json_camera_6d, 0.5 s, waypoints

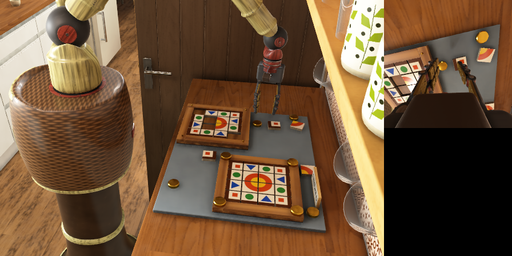R 280 -77 1495, -2 83 55, 95 19 -26, 52. Base. Camera 843, 0 -83 -55
{"arm": {"position": [0.280, -0.077, 1.495], "rotation": [0.322, -0.518, 0.793, 0.946, 0.192, -0.259], "gripper": 0.052}, "base": [0.000, 0.000, 0.000]}

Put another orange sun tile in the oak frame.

{"arm": {"position": [0.399, -0.053, 1.479], "rotation": [0.447, -0.490, 0.748, 0.894, 0.253, -0.369], "gripper": 0.052}, "base": [0.000, 0.000, 0.000]}
